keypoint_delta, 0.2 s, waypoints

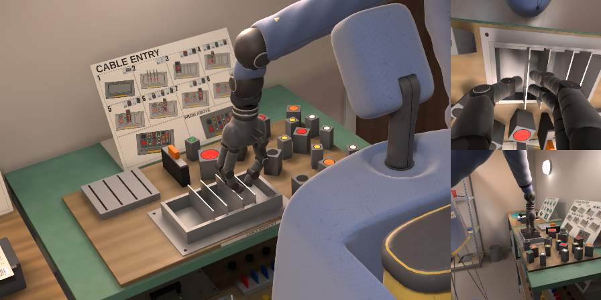R -25 1012 1484, -9 99 -5, -86 -10 -50, 12, tips 0 -18 177, 15 16 178, -15 16 178. Camera 1972, -3 53 85, 100 7 0

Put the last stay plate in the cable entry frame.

R499479500505501501497500497t500501500i500502500m500500500
